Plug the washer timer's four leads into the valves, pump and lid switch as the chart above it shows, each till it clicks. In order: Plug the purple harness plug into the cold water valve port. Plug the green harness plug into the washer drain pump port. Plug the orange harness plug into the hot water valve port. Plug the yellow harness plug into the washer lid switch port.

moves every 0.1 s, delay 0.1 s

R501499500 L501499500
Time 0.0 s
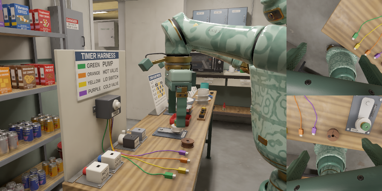C511 R541548477500600500496500600110e569487544 L523542385499600500496500600110e576502337

B500500496
B500500486
B500500472
R500500501 B500500459
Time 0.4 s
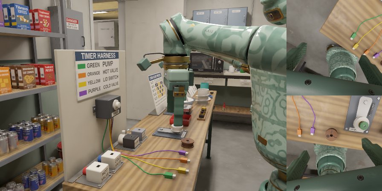C511 R542548480500600500499500600110e571487545 L522542388499600501499499600110e574502338

B500500447
B500500437
B500500429
B500500425
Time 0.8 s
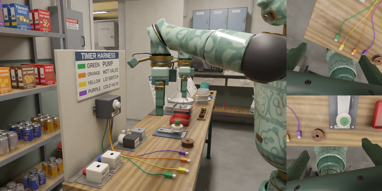C511 R549548498500600500516500599110e586487557 L514542411500600501515499599110e559502351

B500500424
B500500425
B500500429
B500500436
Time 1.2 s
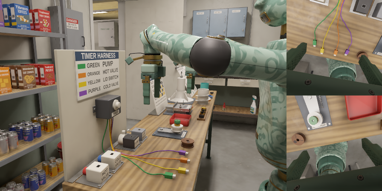C511 R563548521500600500537500593110e612487569 L510542443500600500537500593110e541502375

B500500446
B500500457
L500500499 B500500471
B500500485
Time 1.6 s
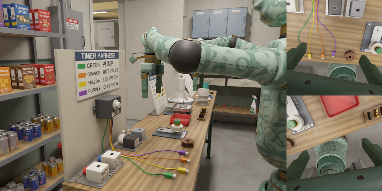C511 R575548534499600500550501586110e633487575 L511542465500600500550500587110e531502395

hold
hold
L512510494498500497460 B500500500
L524520489496499494460
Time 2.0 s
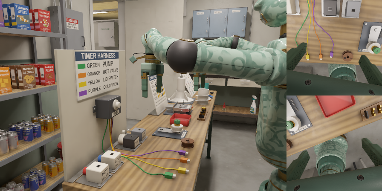C511 R577548535500600500552500586110e636487576 L512542467500600500551500586110e529502398

L532530485495499491460
L535535483494499489475
L536539482493498488500
L535540483493498487500
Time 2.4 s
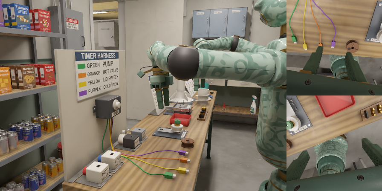C511 R577548535500600500552500586110e636487576 L525556461514599493550500587046e529506394

L532542485492498485500
L528544487492498485500
L522546489491498484500e501531507
L518546491491499484500
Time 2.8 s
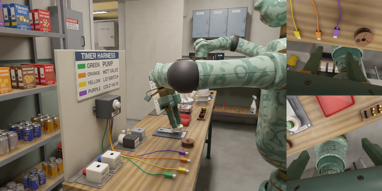C511 R577548535500600500552500586110e636487576 L538574455534592482547499588046e530515393

L511539495493499488500
L505528498496499494500
L502514499
L501504499500500499500
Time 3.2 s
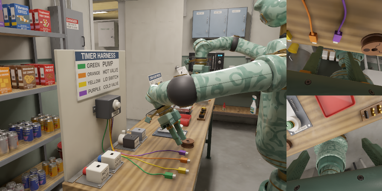C511 R577548535500600500552500586110e636487576 L541589453548584475546500589046e530526398

hold
hold
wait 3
L501498500
hold
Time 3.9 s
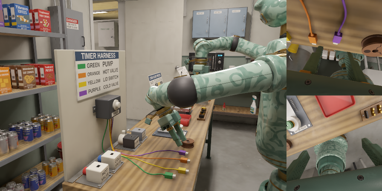C511 R577548535500600500552500586110e636487576 L541589453549584475546500589046e530527398

hold
hold
L501509500500500500488
L502518500
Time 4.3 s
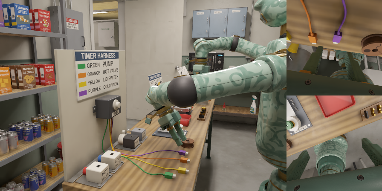C511 R577548535500600500552500586110e636487576 L542589453548584475546500589046e530527398

L503523500
L502522500500500501500
L501517499
L500510499
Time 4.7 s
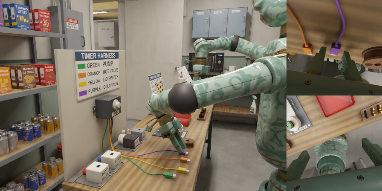C511 R577548535500600500552500586110e636487576 L542599453548584475546500589034e531532399

L500504500
hold
hold
L501500500500500500466
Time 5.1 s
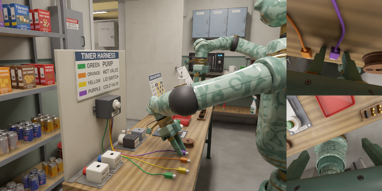C511 R577548535500600500552500586110e636487576 L542600453548584475546500589034e532533399

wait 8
L501501499
hold
hold
L497488498502500505500
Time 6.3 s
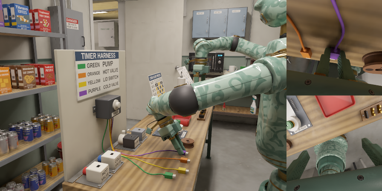C511 R577548535500600500552500586110e636487576 L542600453548584475546500589017e532533399

L493474496505499511500
L484466493509499518500
L476467490510499522500
L466469486510498523500
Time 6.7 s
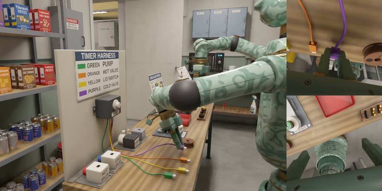C511 R577548535500600500552500586110e636487576 L539592452535592482545501589017e531527391

L459473483511498523500
L453477481511499524500
L449480480511499525500
L446484479510498525500
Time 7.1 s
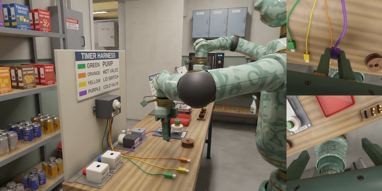C511 R577548535500600500552500586110e636487576 L522580445502600498542501591017e535521375

L445488478510498524500
L445492479511499524500
L446495480511499525500
L449499482511498526500
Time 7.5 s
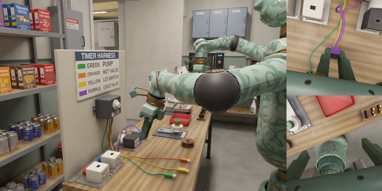C511 R577548535500600500552500586110e636487576 L499575436467594512539502592017e542520361

L453502485512498526500
L460506488512499525500
L468509492511499524500
L480510497509499520500
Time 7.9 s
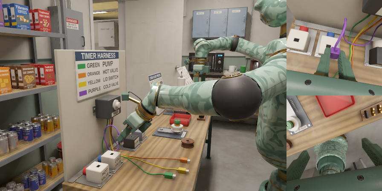C511 R577548535500600500552500586110e636487576 L479575430436573524536500593017e549522354

L489509499506500514500
L496506501504500508500
hold
L501501500
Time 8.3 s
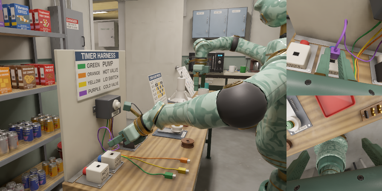C511 R577548535500600500552500586110e636487576 L473579429422555530536499593017e550525353

hold
L501501500
L501504501
L500507502499500500500
L500508502
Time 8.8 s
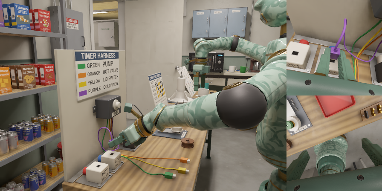C511 R577548535500600500552500586110e636487576 L473580429422554530535499594017e550526353

L501507501
L501507500
L501506500
L500506500
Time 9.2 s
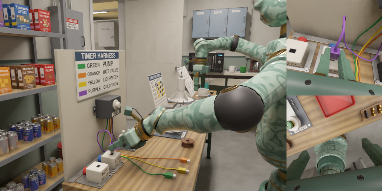C511 R577548535500600500552500586110e636487576 L473583430422555530535500594017e550528354

L500506500
L501505499500500499500
hold
hold
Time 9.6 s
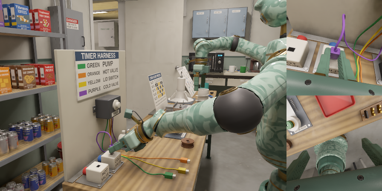C511 R577548535499600500552500586110e636487576 L473585430421554530535500594017e550529354

hold
hold
L501505500
L501508500
L501510499
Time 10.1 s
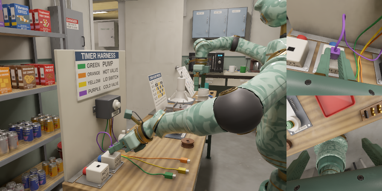C511 R577548535499600500552500586110e636487576 L473585430421554530535500594017e550529354

L501512499
L501512499
L501509499
hold
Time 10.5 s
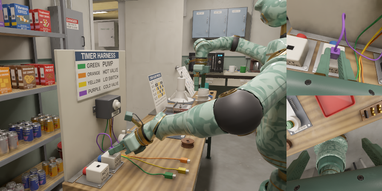C511 R577548535499600500552500586110e636487576 L473586430421553530535499594017e550530355

hold
L501504499
L501500499
L501499500
hold
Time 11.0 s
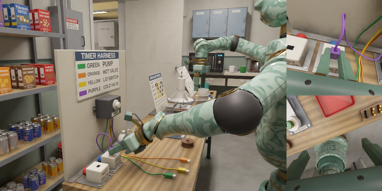C511 R577548535500600500552500586110e636487576 L473586430421554530535499594017e550529355

hold
hold
L502499499500500500517
L501500499
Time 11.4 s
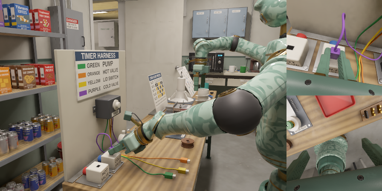C511 R577548535500600500552500586110e636487576 L473586430422555530535499594017e549529355

hold
hold
hold
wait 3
L511496496497499493500
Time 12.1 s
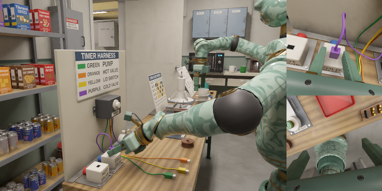C511 R577548535500600500552500586110e636487576 L473587429422555530535499594034e550529355

L522492491495499485500
L532489488493499480500
L537491486492499477500
L540493486491499474500
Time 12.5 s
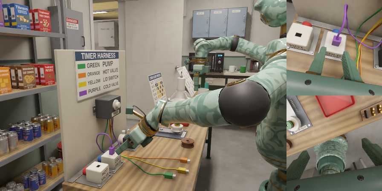C511 R577548535500600500552500586110e636487576 L483583426435572524534499594034e551524352

L541495486491499474500
L540497487492499474500
L539499486491499474500
L538502487491499474500
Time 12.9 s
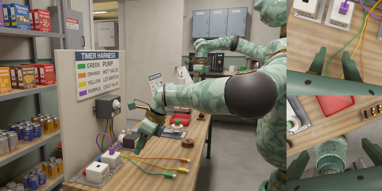C511 R577548535500600500552500586110e636487576 L499582420465593514532498595034e552519349

L536503488491499474500
L533505489491499474500
L530506490491499474500e488501513
L527509491491499474500
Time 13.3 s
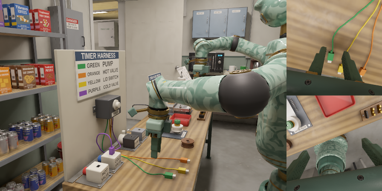C511 R577548535500600500552500586110e636487576 L514583415500600502530498595034e550519351

L523510493491499474500
L519513494491499474500
L514513495491499476500
L508511497493499480500
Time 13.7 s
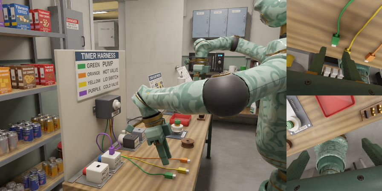C511 R577548535500600500552500586110e636487576 L522588413537593490529499596034e544522359

L504508499495500486500
L502505500497500493500
hold
hold
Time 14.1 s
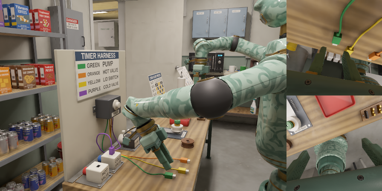C511 R577548535500600500552500586110e636487576 L524591412552584485528500596034e540525367

L500499499500500500500
hold
hold
L499507501500499500500
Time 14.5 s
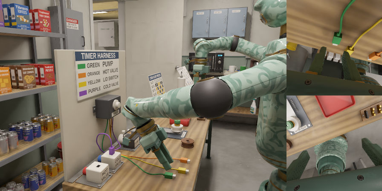C511 R577548535500600500552500586110e636487576 L524591412552584485528500596034e540525367

L499514501
L499518501500499500500
L500518500
L501513500
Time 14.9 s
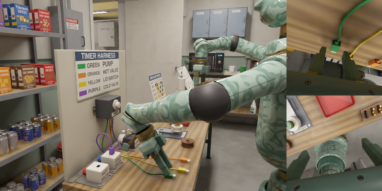C511 R577548535500600500552500586110e636487576 L523597412553584485527500596034e539527368

L501508500
hold
hold
hold
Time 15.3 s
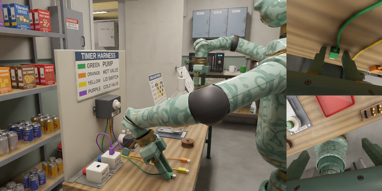C511 R577548535500600500552500586110e636487576 L523600413553584485527500596034e539529369

L500499500500500500466
hold
hold
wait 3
L499487502502500506500
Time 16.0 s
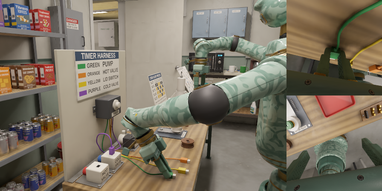C511 R577548535500600500552500586110e636487576 L523600413553584485527500596017e539529369

L497474506504501512500
L493467514506501519500
L489467523508501523500
L485470531509501524500
